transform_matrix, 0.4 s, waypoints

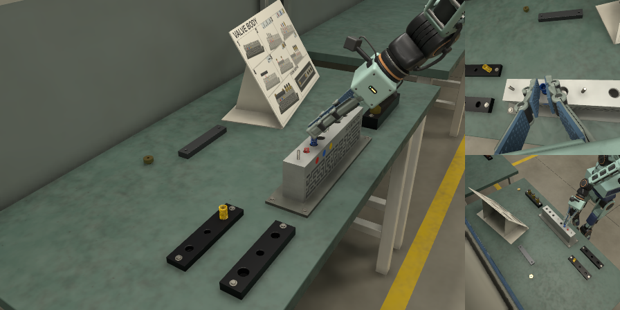R 470 241 983, 60 32 -73, 48 -88 1, 13. Base. Camera -35 918 1410, 65 -56 -51, -67 -74 -5
matrix: 0.641 0.480 0.598 0.470 0.358 -0.877 0.321 0.241 0.679 0.008 -0.734 0.983; gripper: 0.013
base: 0.000 0.000 0.000

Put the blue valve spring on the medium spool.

matrix: 0.642 0.482 0.596 0.470 0.360 -0.876 0.321 0.242 0.677 0.009 -0.736 0.972; gripper: 0.008
